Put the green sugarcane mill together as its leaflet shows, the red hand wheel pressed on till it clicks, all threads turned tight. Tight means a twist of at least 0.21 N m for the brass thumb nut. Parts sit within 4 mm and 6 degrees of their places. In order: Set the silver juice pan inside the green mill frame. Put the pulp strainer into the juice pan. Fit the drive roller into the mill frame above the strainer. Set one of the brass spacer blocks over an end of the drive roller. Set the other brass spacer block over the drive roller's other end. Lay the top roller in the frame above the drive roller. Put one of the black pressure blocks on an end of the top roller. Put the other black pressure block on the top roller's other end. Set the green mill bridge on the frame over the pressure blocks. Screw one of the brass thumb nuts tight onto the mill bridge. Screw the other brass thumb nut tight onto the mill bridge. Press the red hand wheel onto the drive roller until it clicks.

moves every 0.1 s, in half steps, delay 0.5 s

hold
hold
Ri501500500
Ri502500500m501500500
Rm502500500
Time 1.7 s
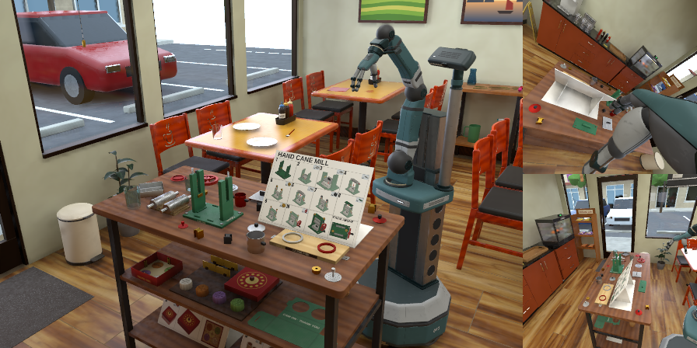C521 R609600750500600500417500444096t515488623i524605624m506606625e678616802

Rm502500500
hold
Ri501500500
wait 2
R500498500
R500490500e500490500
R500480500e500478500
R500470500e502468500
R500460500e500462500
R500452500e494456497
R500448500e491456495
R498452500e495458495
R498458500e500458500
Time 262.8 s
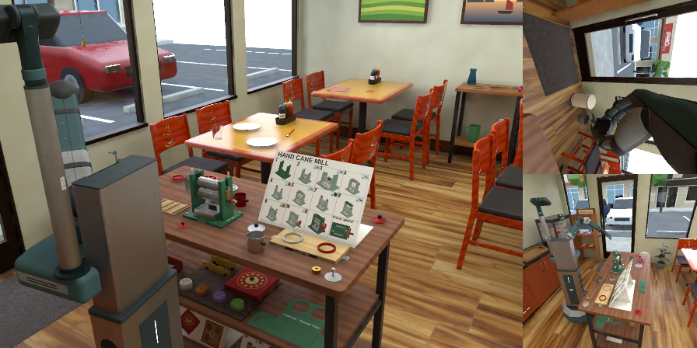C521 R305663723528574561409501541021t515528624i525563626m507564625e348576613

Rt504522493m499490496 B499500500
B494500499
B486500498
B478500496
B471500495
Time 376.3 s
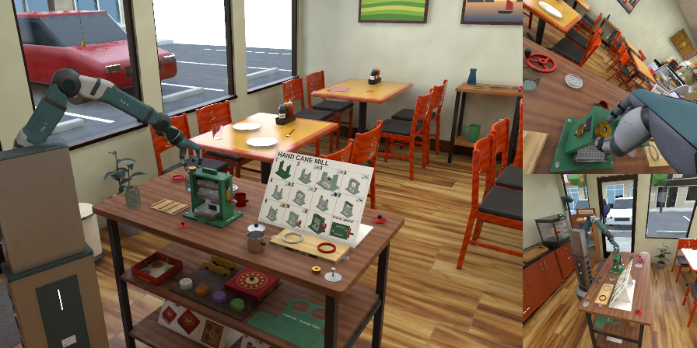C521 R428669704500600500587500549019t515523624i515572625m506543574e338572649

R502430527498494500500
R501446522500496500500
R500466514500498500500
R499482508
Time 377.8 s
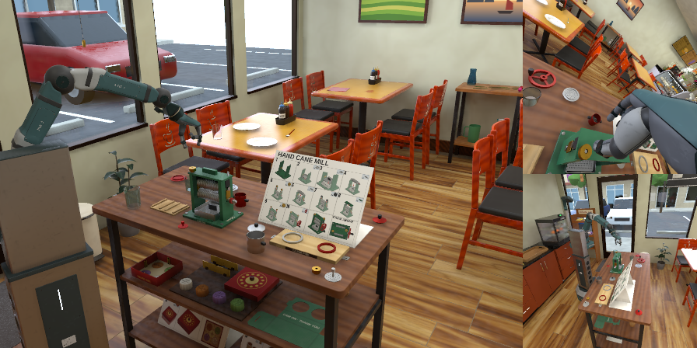C521 R429647710500600499585500553026t515518624i515575625m506543574e334569648

B451500506
B445500507
B439500507
B435499507
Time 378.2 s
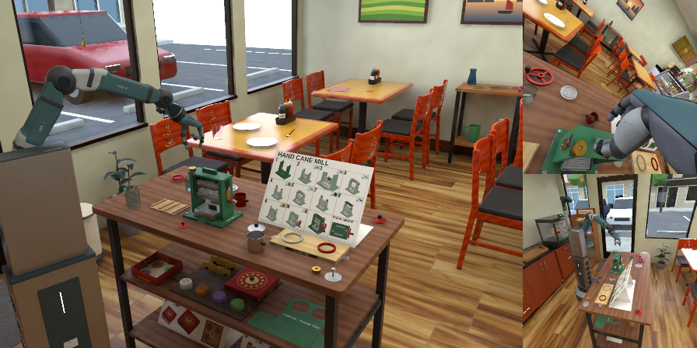C521 R433647704500600499585500553026t515518624i515575625m506543574e340569640

B432499507
B429500506
B428500506
B428499508
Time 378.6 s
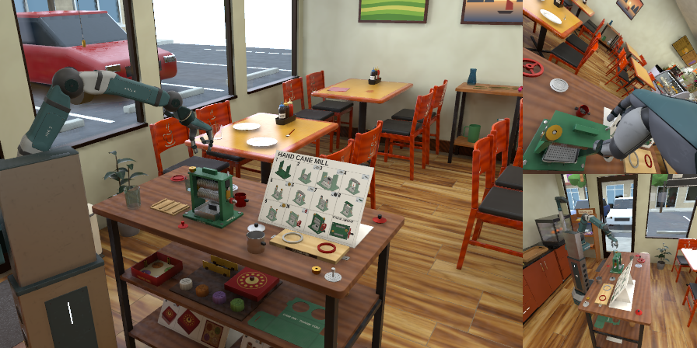C521 R446647690500600499584500554026t515518624i515575625m506543574e354569623

B429499508
B431500506
B434500506
B438499507
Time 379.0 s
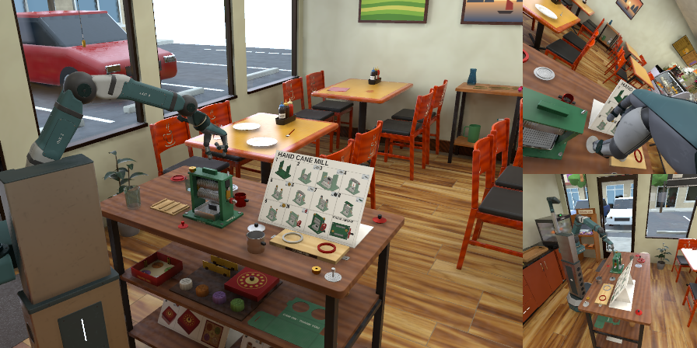C521 R463647670500600499583500556026t515518624i515575625m506543574e373569601

B444499507
B450500504
B457500502
B464500503
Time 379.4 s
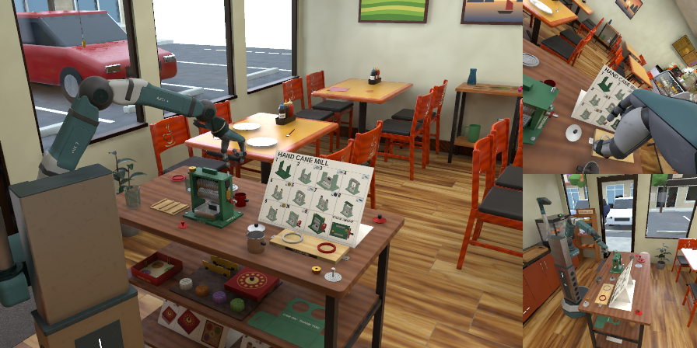C521 R481647650500600499582500558026t515518624i515575625m506543574e391569580

B472500503
B481500502
B490500501
B497500496
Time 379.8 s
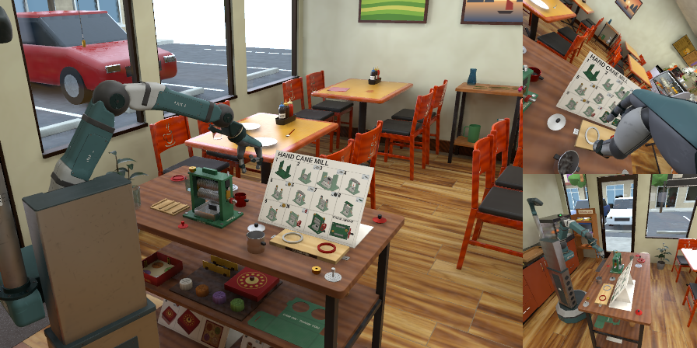C521 R495647635500600499581500559026t515518624i515575625m506543574e406569564

B500500484
B501500466
R503500496 B500500450
B500500438
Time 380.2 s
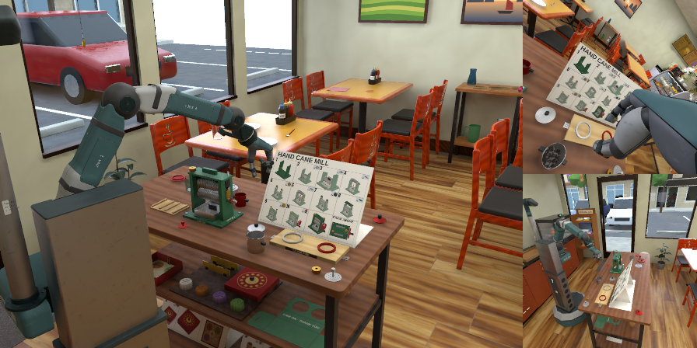C521 R501647628500600499580500560026t515518624i515575625m506543574e412569558

B500500433
R500500500 B500500433
B500500439
B500500450
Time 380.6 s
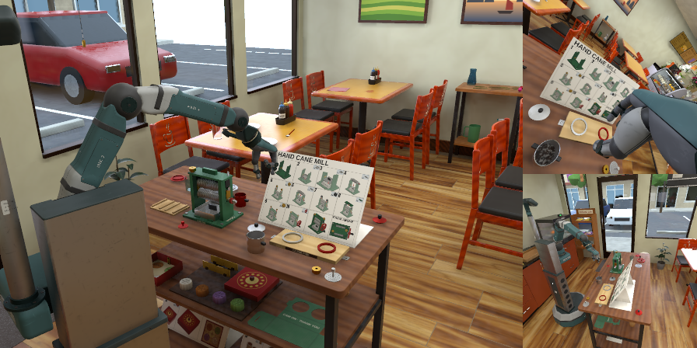C521 R508647620500600499584500554026t515518624i515575625m506543574e415569556

B500500465
R500500502 B500500483
R500500502
hold
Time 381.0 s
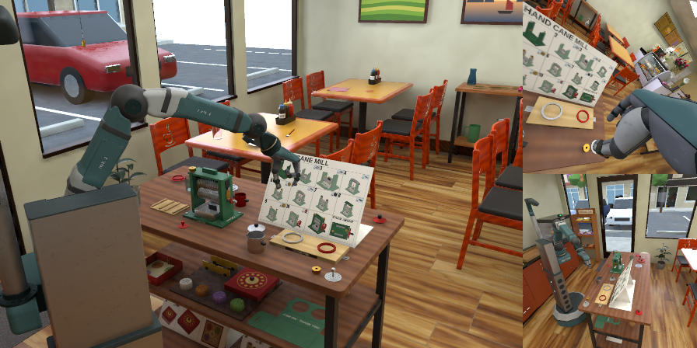C521 R525647595500600499593500537026t515518624i515575625m506543574e421569550

R498498500
hold
R500500500
hold
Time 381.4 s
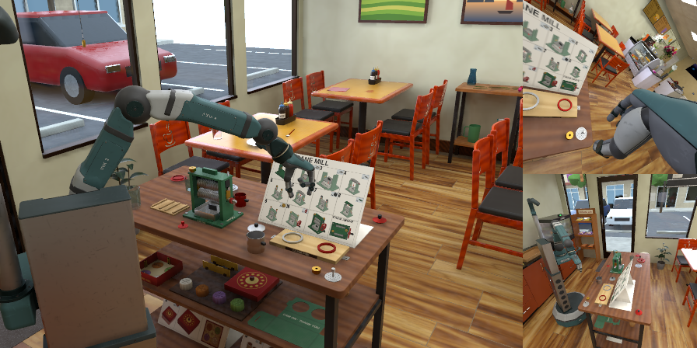C521 R531647583500600499596500529026t515518624i515575625m506543574e423569547

hold
hold
R504518501
R510540501
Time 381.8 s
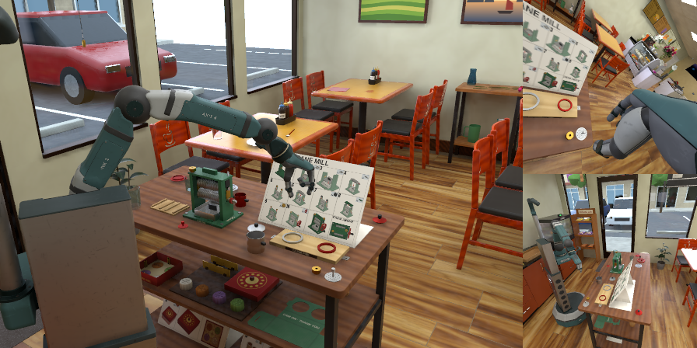C521 R531647583500600499596500529026t515518624i515575625m506543574e423569548

R518570504
R522594505
R524604505
R524606505
R524604505
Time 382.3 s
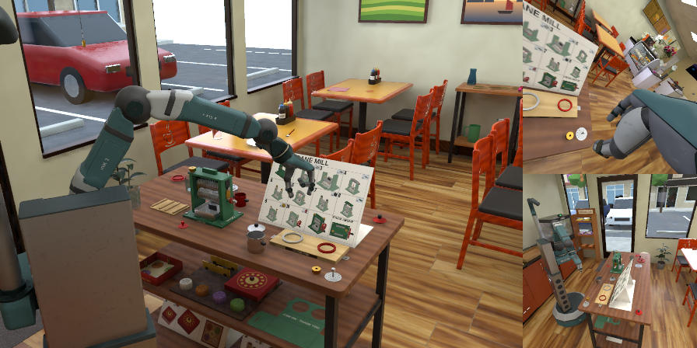C521 R531649583500600499596500529026t515518624i515575625m506543574e425570548

R524604505
R524602505
R524598505
R520580505
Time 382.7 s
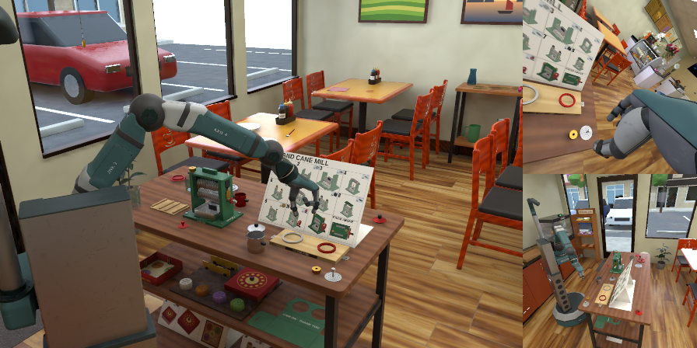C521 R536669584500600499596501529026t515518624i515575625m506543574e435578551

R512558502
R506532501
R502514500
hold
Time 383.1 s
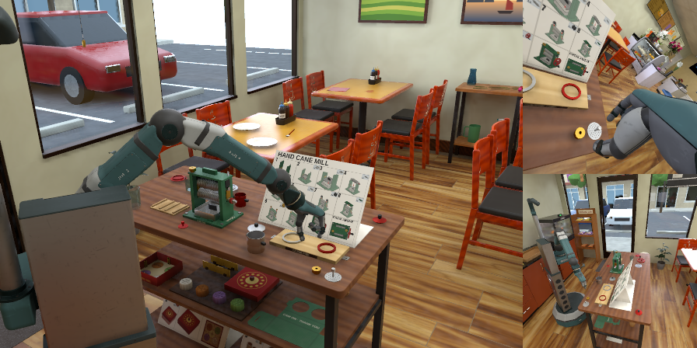C521 R541691585500600499596501529026t515518624i515575625m506543574e445590554

hold
hold
R501514504
R503530508
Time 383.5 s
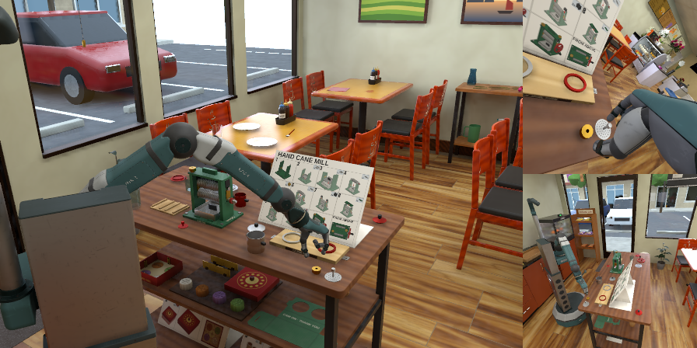C521 R543702586500600499596500529026t515518624i515575625m506543574e449596555

R504544513
R506548515
R505548511
R501542506500500498500
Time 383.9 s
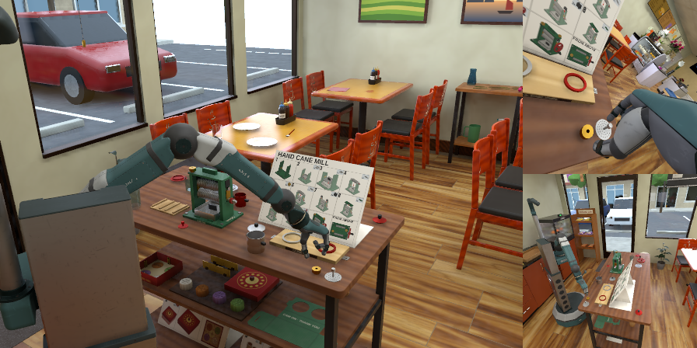C521 R543703586500600499596500529026t515518624i515575625m506543574e450597555

R499532504
R500522502
R500514500500500500500
hold
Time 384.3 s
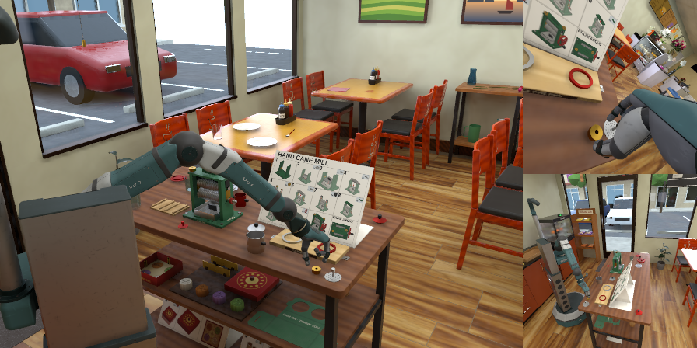C521 R545712589500600499596500530026t515518624i515575625m506543574e453604557

hold
Rt500507500i500494500
Rt500513500i500488500
Ri500488500
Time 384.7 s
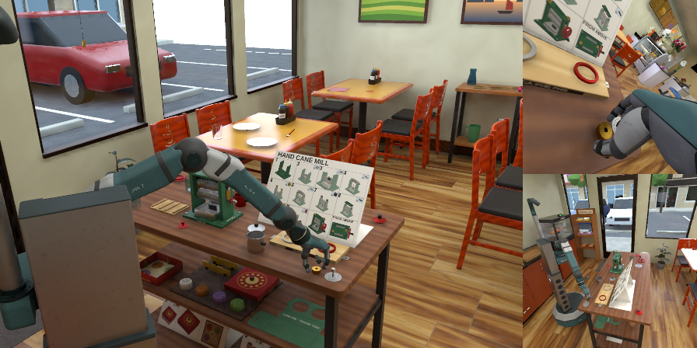C521 R545718589500600500595500530026t515518624i515575625m506543574e455607558

Rt500501500i500498500
R500500500t500505498i501494498m500500499
Rt501513496i502487496m500500497
Rt502518495i503483495
Rm500500497
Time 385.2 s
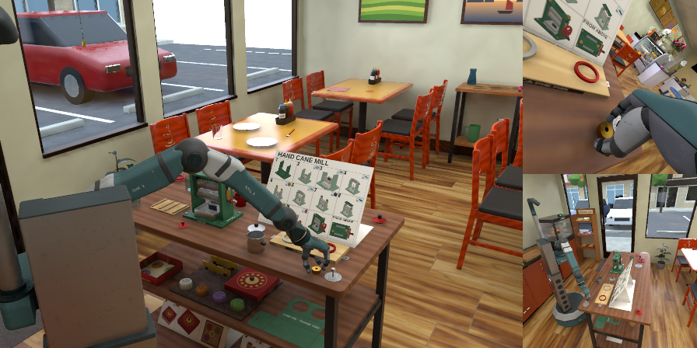C521 R545718589500600500595500530015t515526624i515568626m506543574e455607558

Rt502517495i502483495m500500497
Rt501512497i500489497m500500497
Rt501507499i500493499m500500497
R500496500m500500497
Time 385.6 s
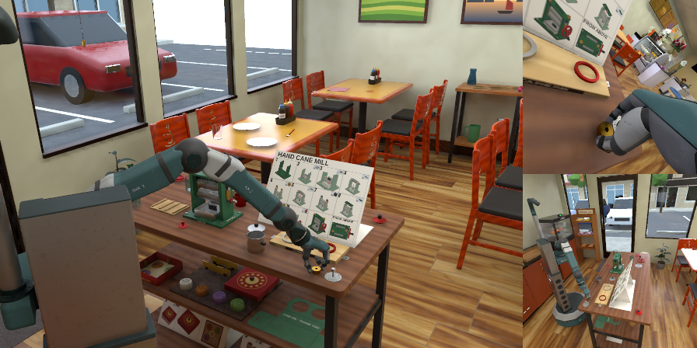C521 R545718589500600500595500530013t515527624i515566625m506544572e455607558

R500484500i501493498m500500497
R498468502m500500497
R490450511500498500500
R480438526500496500500t502509498i501492498m500501498
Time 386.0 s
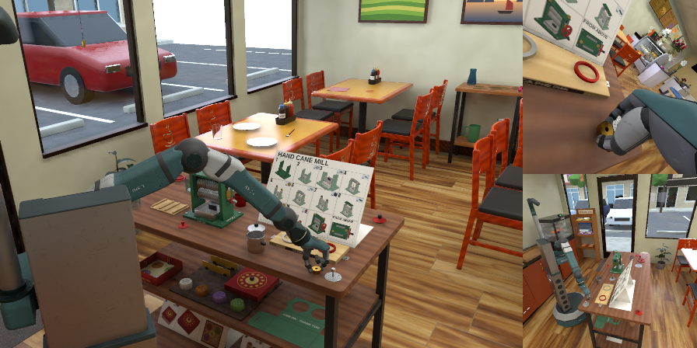C521 R545718589500600500595500530012t515528624i515566625m507544569e455607558

R463442550500490500500t502511497i501490497m500501498
R446452569500486500500t502513497i502488497
R439458581500484500500t502514496i502486496
R436458584500484502500t502516496i502485496
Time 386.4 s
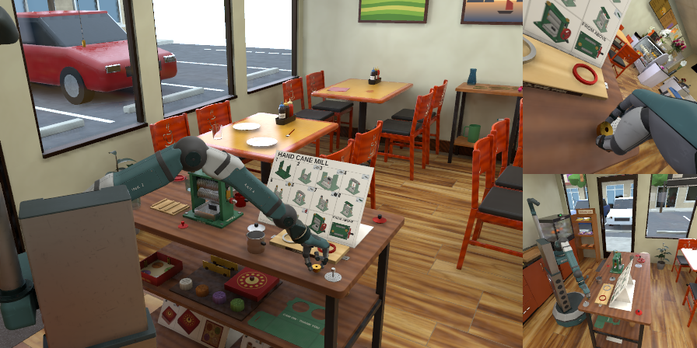C521 R544714590500600500595500530013t515527624i515567625m507544565e453603558

R436458586500482502500t502517495i502483495
R434458588500482500500
R434458586500482500500t502517495
R434458586500482500500
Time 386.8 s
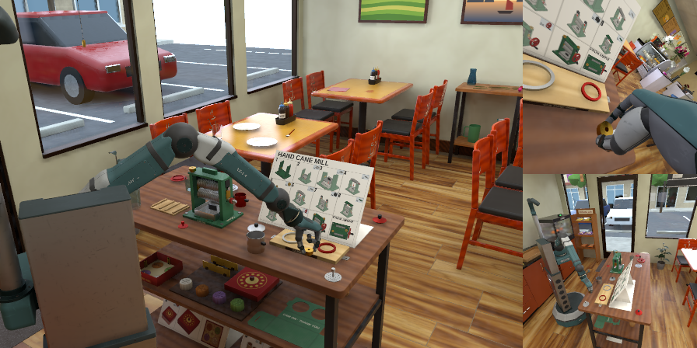C521 R536702601501600500593499537013t515527624i515566625m507545563e445593562

R434460588500482502500
R434460588500482502500
R436458586500482500500
R434458586500482500500
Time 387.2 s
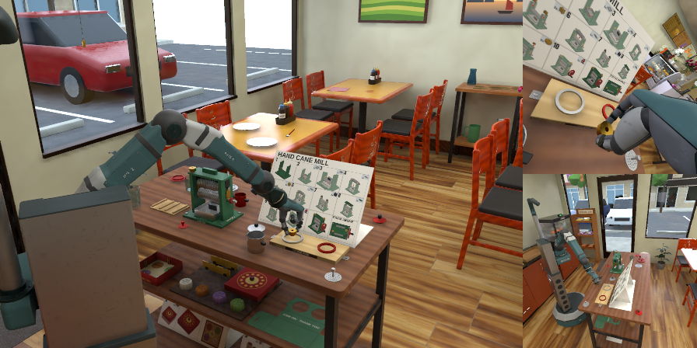C521 R522693618501600500587499549012t515528624i515566625m507545563e436587567

R434458586502482500500
R434458586502482500500
R434458586500482500500
R432460586500482500500
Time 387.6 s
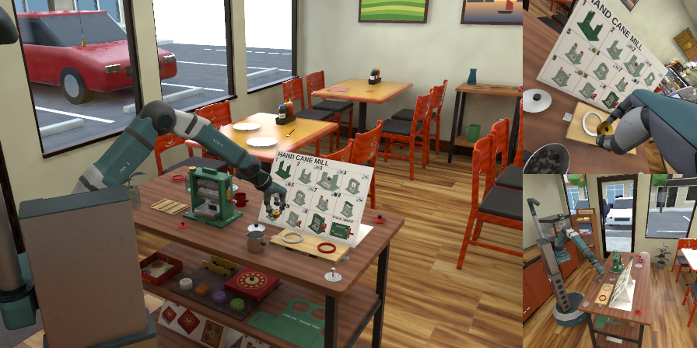C521 R509685636501600500580500560012t515528624i515566625m507545563e429582572

R434458586500484500500
R434458586500484500500
R434458586500484500500
R432460586500484500500
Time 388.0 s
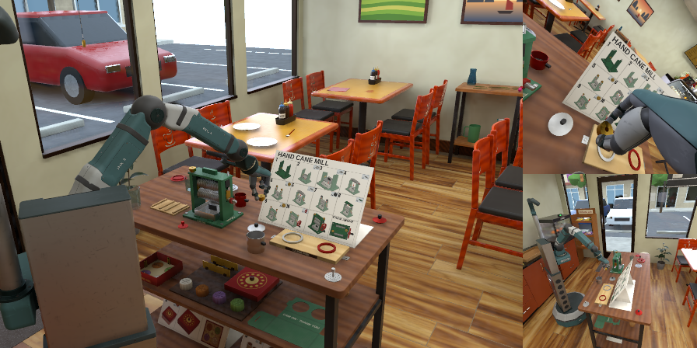C521 R496676654501600500571499570012t515528624i515566625m507545563e422580577

R432460584502484500500
R437462580502484500500
R449466568500488500500
R461476549500492500500
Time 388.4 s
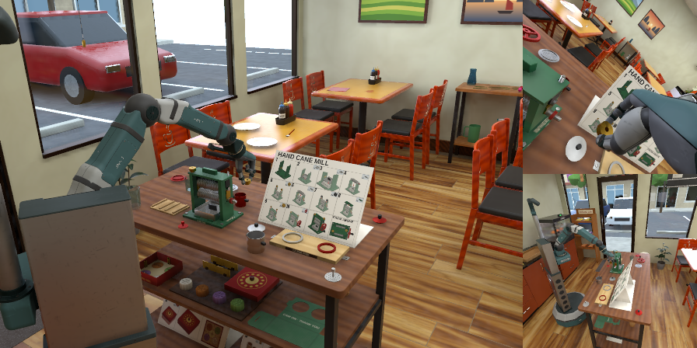C521 R482667671501600500561499579012t515528624i515566625m507545563e416581583

R476486529502496500500
R486494512
R496498503500498500500
hold
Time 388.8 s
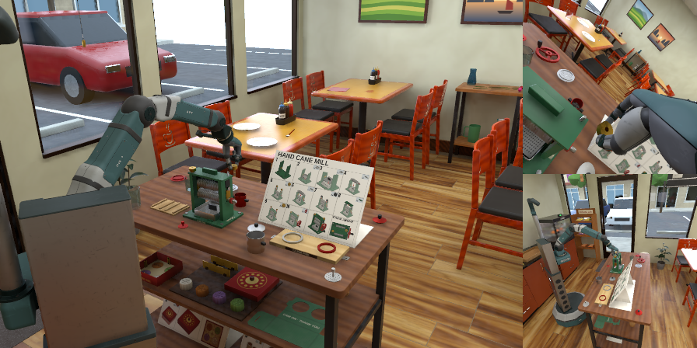C521 R469659688501600500552499586012t515528624i515566625m507545563e413585589

hold
hold
R500512498
R500528498502502500500
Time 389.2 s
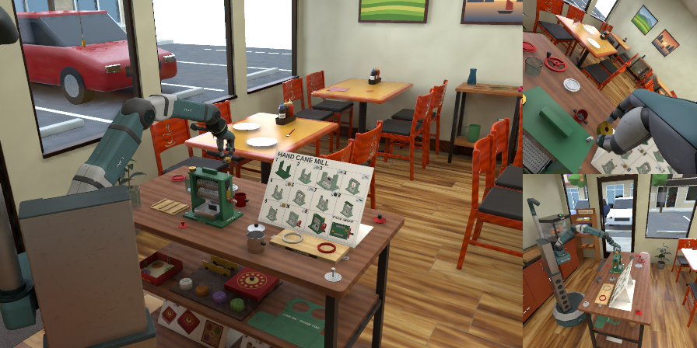C521 R465656694500600501549499587012t515528624i515566625m507545563e412586591

R501536496
R501532496
R500520498
R500510498
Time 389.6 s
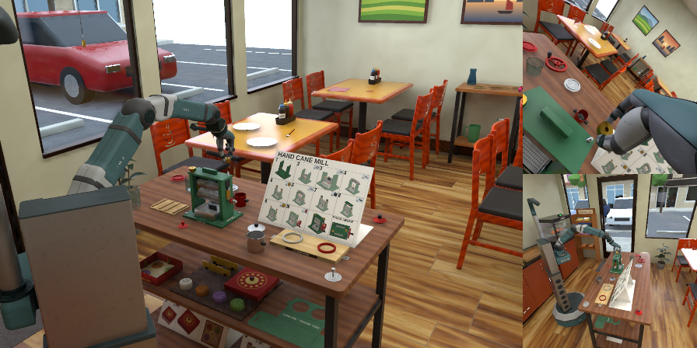C521 R465657694501600501549499587012t515528624i515566625m507545563e412586591

hold
hold
hold
hold
